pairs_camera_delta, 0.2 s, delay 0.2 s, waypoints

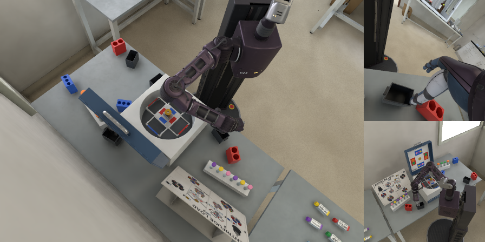R 250 26 1125, -12 31 94, 94 -27 21, 74, tips 13 -4 104, 20 83 105, 5 82 106, -8 33 55, -18 33 50. Base. Camera 1932, 10 -38 -92

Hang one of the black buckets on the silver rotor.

position x=-26 y=+19 z=+56 rotation rx=+3.1 ry=-5.9 rz=-11.1 grip=-1 thumb thumb_x=+0 thumb_y=+0 thumb_z=+0 index index_x=+0 index_y=+0 index_z=+0 middle middle_x=+0 middle_y=+0 middle_z=+0 ring ring_x=+0 ring_y=+0 ring_z=-1 little little_x=+0 little_y=+0 little_z=+0 | base forward=+0 left=+0 turn_left=+0.0
